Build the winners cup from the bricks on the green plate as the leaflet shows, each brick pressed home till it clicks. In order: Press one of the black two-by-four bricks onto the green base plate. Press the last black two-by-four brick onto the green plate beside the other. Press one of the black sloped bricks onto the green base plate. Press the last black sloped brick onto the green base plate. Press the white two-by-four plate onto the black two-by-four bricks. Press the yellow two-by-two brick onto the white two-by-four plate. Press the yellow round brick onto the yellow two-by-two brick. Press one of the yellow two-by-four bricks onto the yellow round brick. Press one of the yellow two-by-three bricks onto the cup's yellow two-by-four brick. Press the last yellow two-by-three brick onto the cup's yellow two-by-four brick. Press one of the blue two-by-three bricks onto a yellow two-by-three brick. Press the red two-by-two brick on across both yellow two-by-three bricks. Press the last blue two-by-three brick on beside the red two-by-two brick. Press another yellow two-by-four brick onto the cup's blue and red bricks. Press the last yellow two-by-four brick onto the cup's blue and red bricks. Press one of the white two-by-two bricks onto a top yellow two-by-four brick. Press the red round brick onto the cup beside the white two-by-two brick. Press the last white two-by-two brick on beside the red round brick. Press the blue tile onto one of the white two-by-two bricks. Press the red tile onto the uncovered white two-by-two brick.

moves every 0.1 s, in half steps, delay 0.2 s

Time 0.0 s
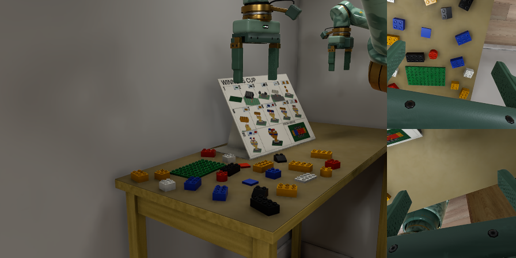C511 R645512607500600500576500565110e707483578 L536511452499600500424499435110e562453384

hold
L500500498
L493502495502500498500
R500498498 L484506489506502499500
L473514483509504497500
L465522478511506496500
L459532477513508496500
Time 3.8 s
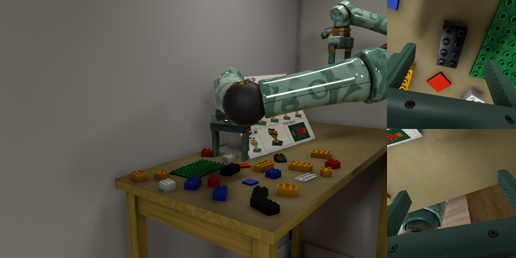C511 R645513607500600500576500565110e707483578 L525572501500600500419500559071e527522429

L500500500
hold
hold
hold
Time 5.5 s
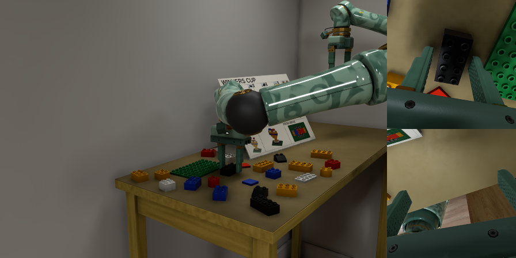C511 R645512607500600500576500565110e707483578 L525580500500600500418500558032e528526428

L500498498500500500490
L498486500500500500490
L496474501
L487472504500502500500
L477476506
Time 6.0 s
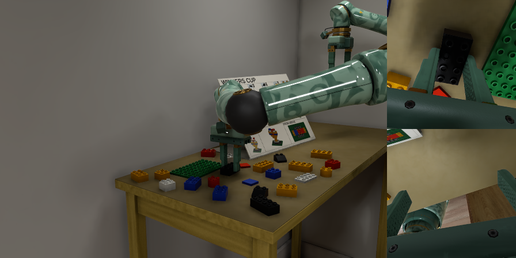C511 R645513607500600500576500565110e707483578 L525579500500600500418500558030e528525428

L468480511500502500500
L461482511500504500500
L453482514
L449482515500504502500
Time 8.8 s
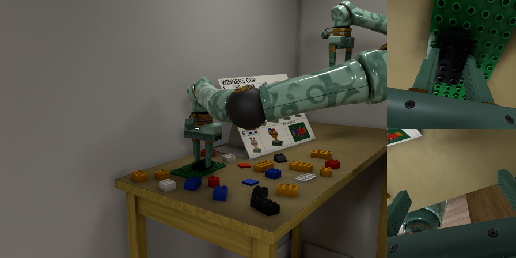C511 R646512607500600500576500565110e707483578 L505578506499600501421499561030e529525438

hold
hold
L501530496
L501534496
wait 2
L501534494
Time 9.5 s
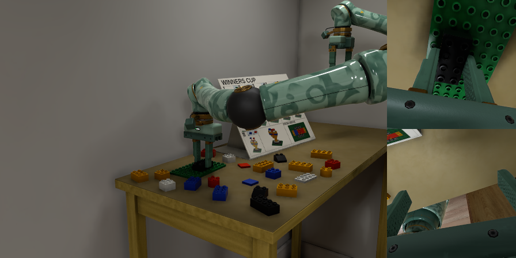C511 R646512607500600500576500565110e707483578 L505578506499600500421499561030e529526438

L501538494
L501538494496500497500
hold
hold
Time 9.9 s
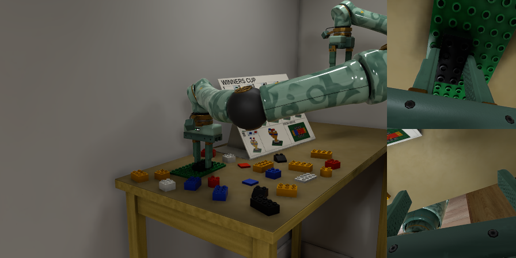C511 R646512607500600500576500565110e707483578 L505579506499600500421499561030e529526438

L501518496498500500500
L500502498500500500513
L500498500
hold
hold
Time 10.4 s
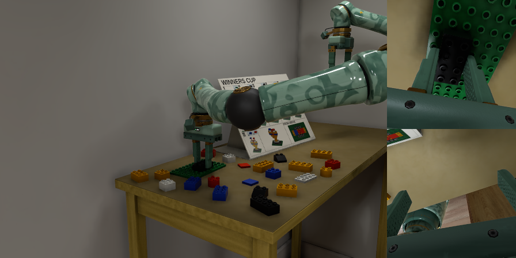C511 R645513607500600500576500565110e707483578 L505579506500600500421500561043e529526438

L502496498
L500486498
L500472498
L509466495
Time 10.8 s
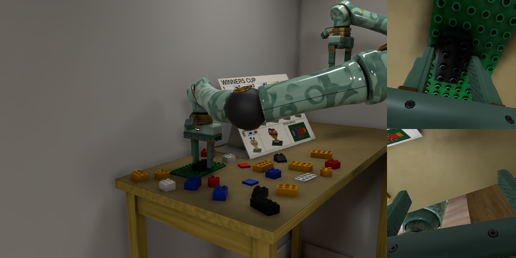C511 R645512607500600500576500565110e707483578 L505578506500600500421500561043e529525438

L517468493
L526476488
L537482484
L548488480
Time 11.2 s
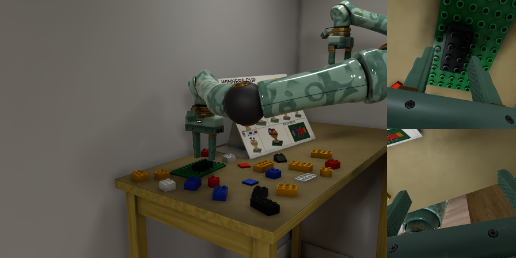C511 R645512607500600500576500565110e707483578 L507572505499600500421499561043e528522436

L559492478
L574494470
L587494467
L585494466
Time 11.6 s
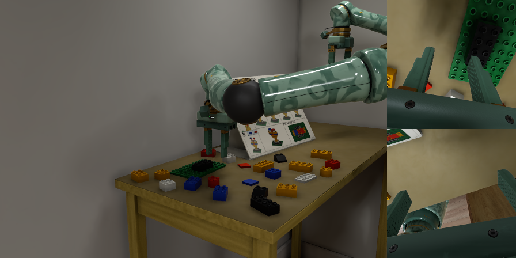C511 R645512607500600500576500565110e707483578 L517569502499600500421499561043e527521430

L577496469
L563498475
L548498480
L531498487
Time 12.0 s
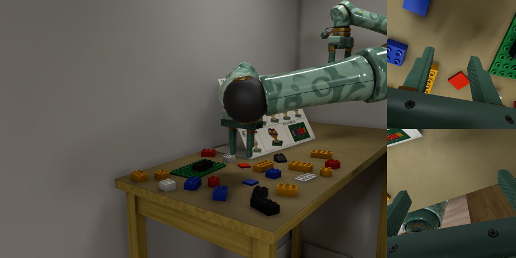C511 R645512607500600500576500565110e707483578 L534568495499600501421499561043e526519423

L519498493
hold
L504500499
hold
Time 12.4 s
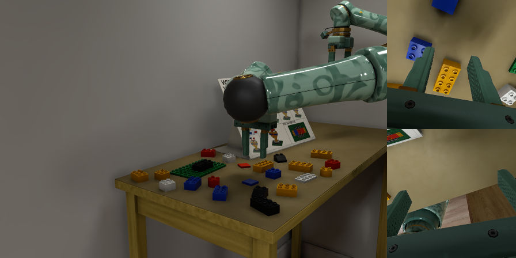C511 R645512607500600500576500565110e707483578 L542567492499600500421499561043e526518422

hold
R500498498 L500498498
R502486498e500490498 L500486498e500482498
R503468496e499474494 L500468498e505458497
R503454496e500460490 L502454498e507442495
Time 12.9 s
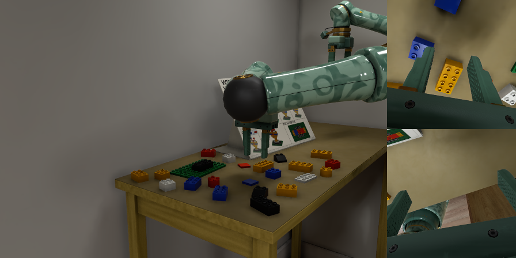C511 R645512607500600500576500565110e707483578 L542567492500600500421500561043e526518422

R503454496e498456489 L502454498e509440497
R500464500e497462491 L500464500e509450497
R497480504e495474495 L498480502e506466499
Le502486500
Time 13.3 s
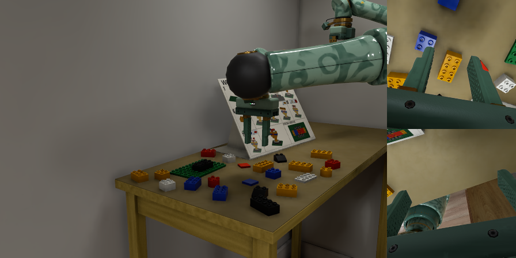C511 R646502606500600500576500565110e706475576 L543557492499600500421499561043e527507421

R500502502
hold
hold
hold
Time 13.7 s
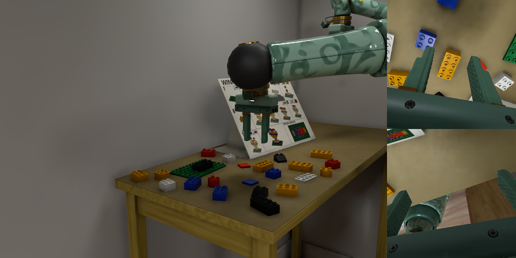C511 R645502607500600500576500565110e706472575 L542556492500600500421500561043e528503421

R500498498
L502500498500500498500
L506502499501502496500
L511506498503506496500e503516496
L515508497503508494500e503526494
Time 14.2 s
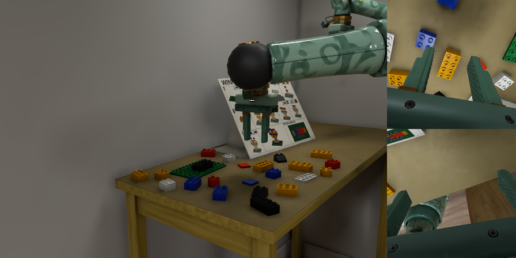C511 R645501607500600500576500565110e706472575 L542556492500600500421500561043e528503421

L517510497503508492500e504530490
L517510495505510493500e506534489
L520512491506512491500e509538483
L520514487506512491500e512544480
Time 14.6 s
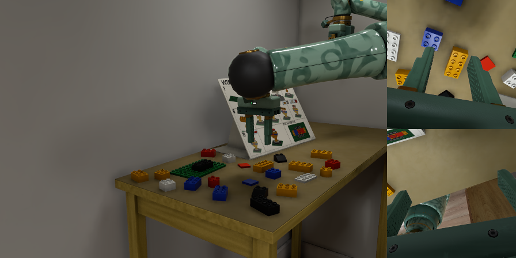C511 R645501607500600500576500565110e706472575 L545558491504600502424502565043e529507420

L519514485508512491500e515546474
L516516480508512489500e518548469
L512516476508512491500e520546465
L507516471507510493500e523546459
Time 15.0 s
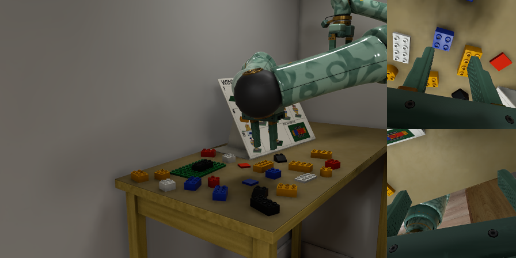C511 R645501607500600500576500565110e706472575 L549561489511599506431503572043e531517415

L502516466507508493500e528546456
L497516457507508495500e531540449
L494516452506508499500e532532445
L491516448504506501500e534528445
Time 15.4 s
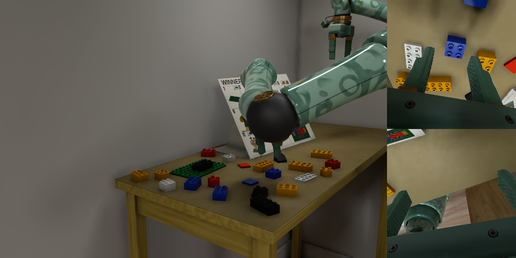C511 R645501607500600500576500565110e706472575 L551565483518598511437503577043e536527406

L488514443502504502500e534524443
L483512436501504504500e537516441
L481512434499504508500e534508443
L482508432496504510500e534502447
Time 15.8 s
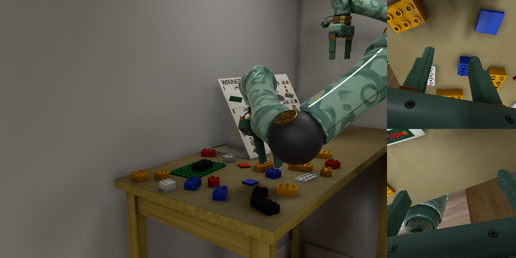C511 R645501607500600500576500565110e706472575 L549568471519597514441500580043e544533394

L482506432494506509500e531496449
L482502432492506509500e529490452
L481500436492506509500
L484498440492506511500
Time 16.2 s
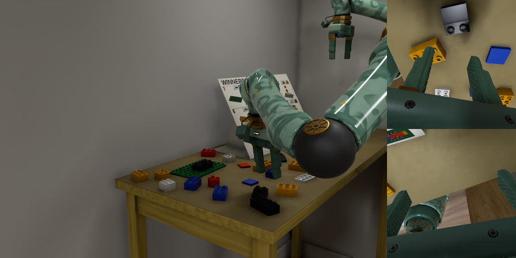C511 R645501607500600500576500565110e706472575 L544570457513598512444498583043e552534382

L485496445490504510500
L486494451490504508500
L489494459493504507500
L492494466493504507500e510484479
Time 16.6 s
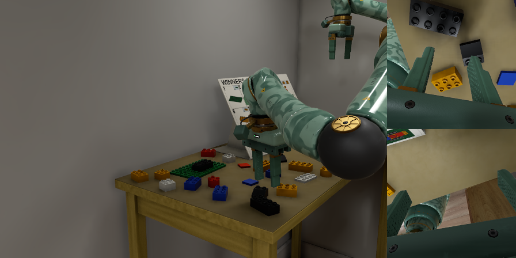C511 R645501607500600500576500565110e706472575 L541570443506600505447499585043e557531373

L494494475493504505500e503482484
L495496483495504503500e502488490
L498498489
hold
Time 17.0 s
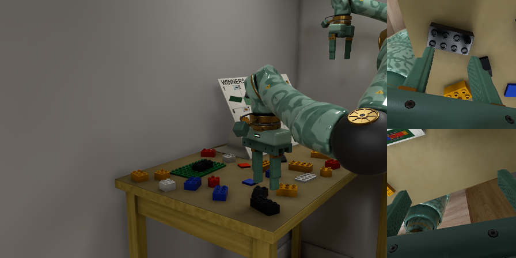C511 R645501607500600500576500565110e706472575 L539568436501600500450500587043e560528368

hold
L500500500
L500510500
L502522500502500502540
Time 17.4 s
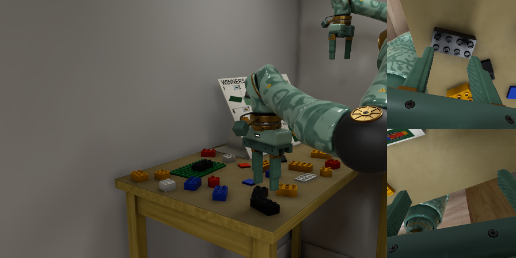C511 R645501607500600500576500565110e706472575 L538568435501600499451501587043e560527368

L504522501
L504514501
L502506500
L500502500
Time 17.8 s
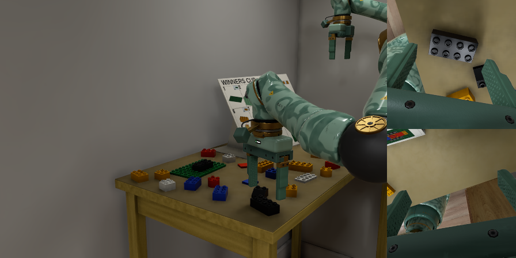C511 R645501607500600500576500565110e706472575 L539572435500600500451500587083e563531368

hold
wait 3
L498510500500498500500
L496520499
L498528500
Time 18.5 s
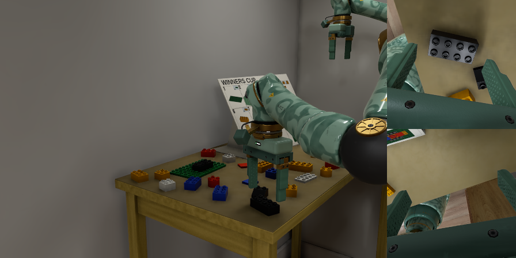C511 R645501607500600500576500565110e706472575 L539573435500600500451500587083e563531368

L498530500
L500522500e517526507
L500512500
L500504500
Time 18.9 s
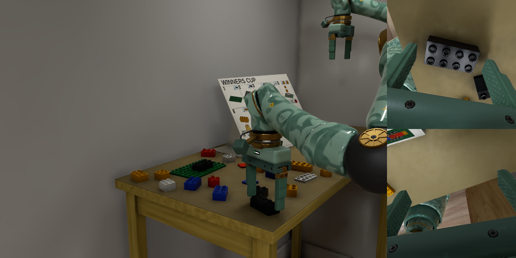C511 R645501607500600500576500565110e706472575 L538579435500600500450500587083e566536369

hold
hold
L500500498502500500460
L500500498502500500460
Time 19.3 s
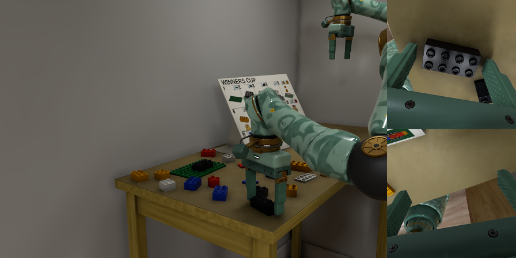C511 R645501607500600500576500565110e706472575 L538580435500600500450500587083e567538370

L500500500500500500460
L500500500500500500490
L500492500500502500490
L500478500500504500490
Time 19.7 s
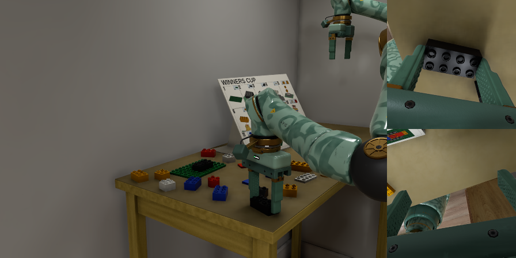C511 R645501607500600500576500565110e706472575 L538580435500600500450500587062e568539370

L497468508500508500500
L491468519500512500500
L482474533500516500500
L476480545500520500500e447482537
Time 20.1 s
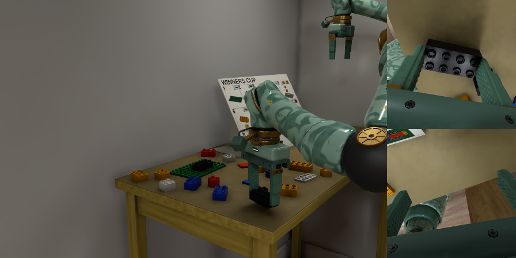C511 R645501607500600500576500565110e706472575 L537575436500600500454499589062e565535369

L470484558500526500500e444490551
L463488573502532500500e445502568
L457490582502534500500e453518583
L454492587502536500500e463528595
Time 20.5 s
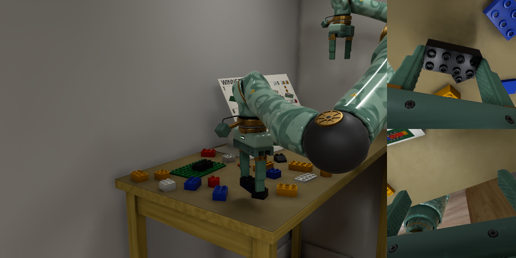C511 R645501607500600500576500565110e706472575 L531572447500600499470501595062e553530377

L453492591502538500500e470530602
L455492592502538500500e474520601
L455494592502538502500e476506599
L455492592502538502500e479496596
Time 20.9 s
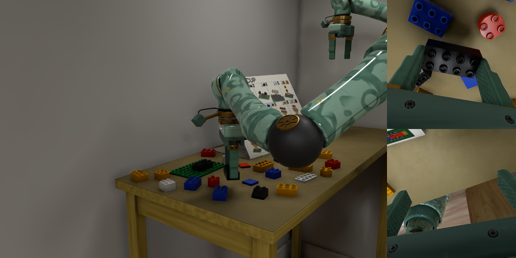C511 R645501607500600500576500565110e706472575 L521570466501600500497500600062e543534397

L454492589502538502500e488500601
L453494591502538502500e494496605
L455494592504538503500e500488604
L453492591504538503500e507484609
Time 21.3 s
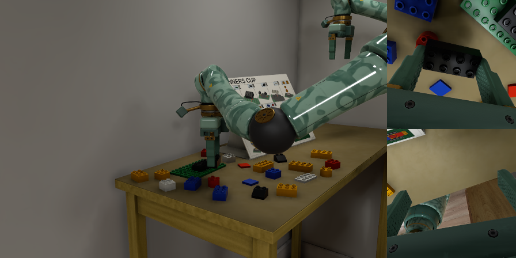C511 R645501607500600500576500565110e706472575 L511569485501600499525501597062e539534419

L457494584502536502500
L464498575502532502500
L473504560502526502500
L483514540502520502500
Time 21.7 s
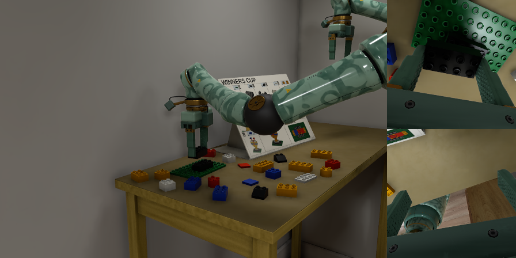C511 R645501607500600500576500565110e706472575 L501567504501600500550500586062e539530443

L490520523502512502500
L496520510
L503516505
L504508501
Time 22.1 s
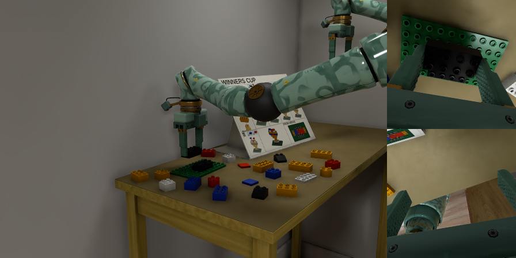C511 R645501607500600500576500565110e706472575 L497570511500600500561500580062e542524455

hold
hold
L505504497500500498500
L509508494
L509512495
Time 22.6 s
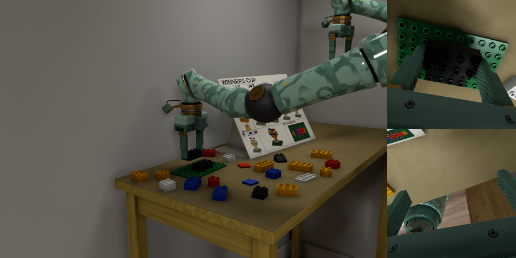C511 R645501607500600500576500565110e706472575 L497572512500600500561500579062e542525455

L505516497
L505516497
L505512497
L502510498
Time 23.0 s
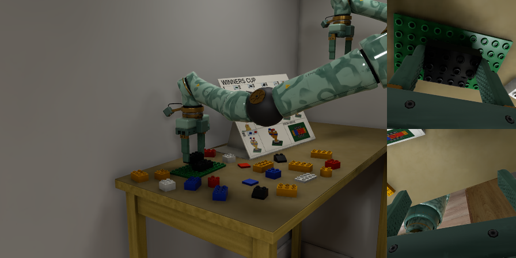C511 R645501607500600500576500565110e706472575 L498575511501600500561499580062e543527454

L502510498
L502508498
L500506498
L500508498
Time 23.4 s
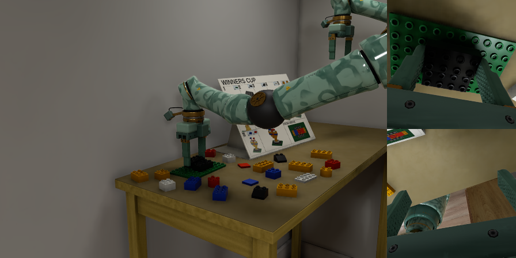C511 R645501607500600500576500565110e706472575 L499578510501600500561499579062e543528453

L500510498
L500516498498500498500
L500520498
L501524496
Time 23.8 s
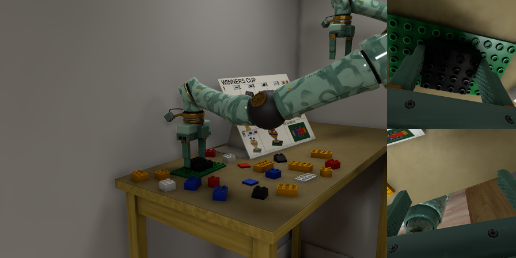C511 R646501607500600500576500565110e706472575 L499578510500600501561499579062e543529453

L501530496498500498500
L501534496
L499534494496500497500
L499534494
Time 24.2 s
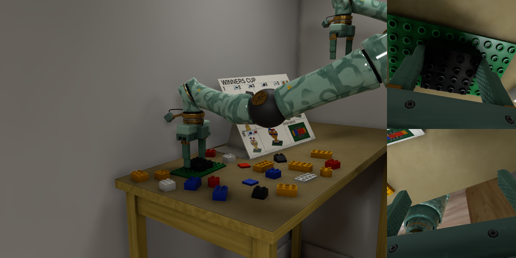C511 R646501607500600500576500565110e706472575 L499579510501600500561499579062e543528454

hold
hold
L500518498500500500500
L500504498500500500513
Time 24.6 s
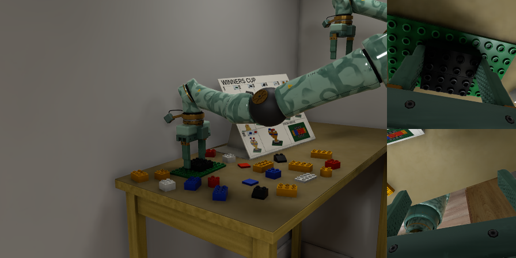C511 R646501607500600500576500565110e706472575 L499579510501600500561499579062e543528455

L500500500
L500496500502500502500
hold
L500496498
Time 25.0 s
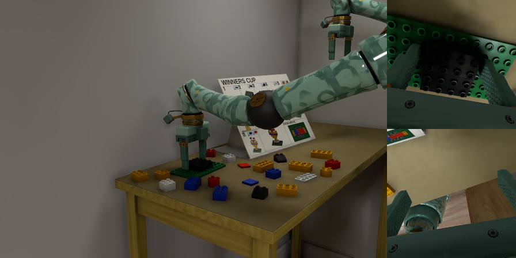C511 R645501607500600500576500565110e706472575 L499579510501600500561499580075e543529454

L500482500
L502468498500498500500
L510468488500488500500
L517476475500476500500
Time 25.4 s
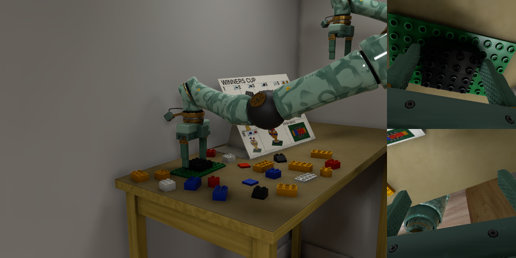C511 R645501607500600500576500565110e706472575 L499577510501600500560499580075e543528453

L525484464500468498500
L530490457500464498500
L533496453498462498500
L535498453498462498500
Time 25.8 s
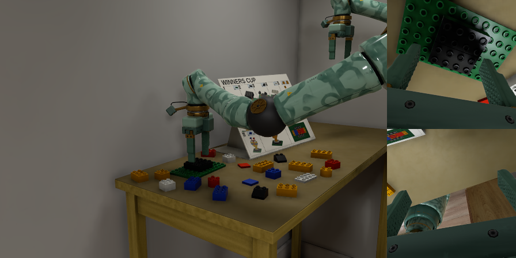C511 R645501607500600500576500565110e706472575 L503572505500600501544499590075e542531447

L535498453498462498500
L535500451498462498500
L533500451498462498500
L533498453500462498500
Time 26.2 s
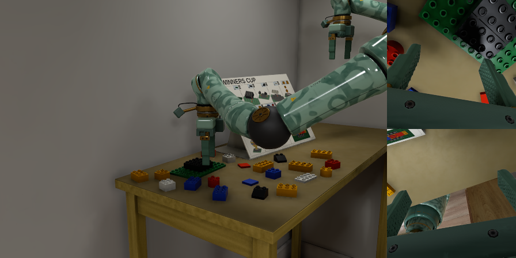C511 R645501607500600500576500565110e706472575 L510571495500600500517499598075e540535433

L535498453500462498500
L535498453498462498500e498492443
L533498453498462498500
L533498453498462498500
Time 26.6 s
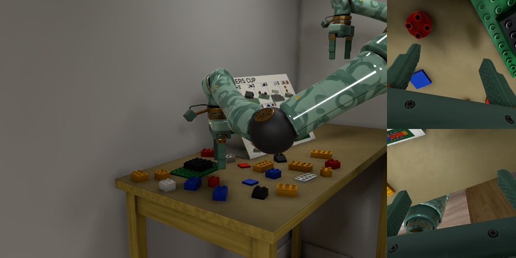C511 R645501607500600500576500565110e706472575 L517571485500600501489499599075e539534419

L533498451498462498500
L533498451500462500476
L533498453500462500500
L532496455498462498500
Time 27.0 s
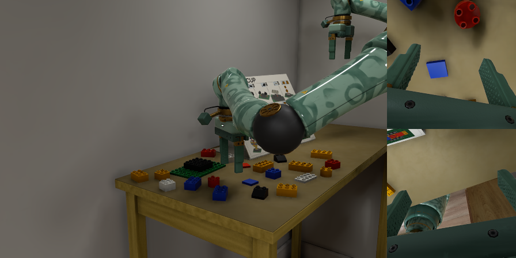C511 R645501607500600500576500565110e706472575 L524570474500600500461500592075e538531407

L533496453498462498500e507474450
L533498453500462498500
L533498453500462498500
L533500453498464500500
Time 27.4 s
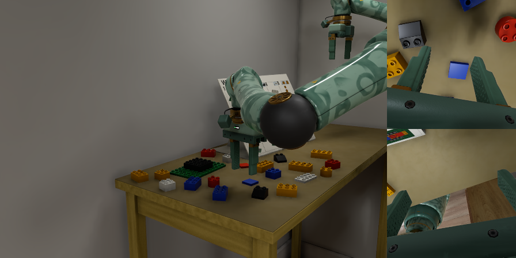C511 R645501607500600500576500565110e706472575 L531570464500600500437500577051e539525395

L529506460498466500500
L524512466500470498500
L514514478500480498500
L506514491500492500500
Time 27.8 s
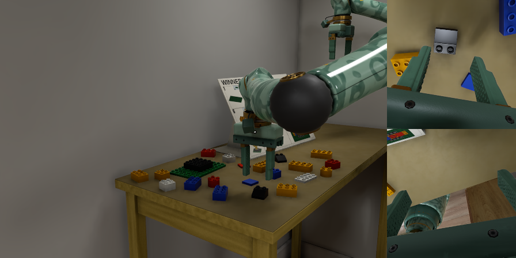C511 R645501607500600500576500565110e706472575 L538571455500600500418500557051e541516384

hold
L500502500500498500500
hold
hold
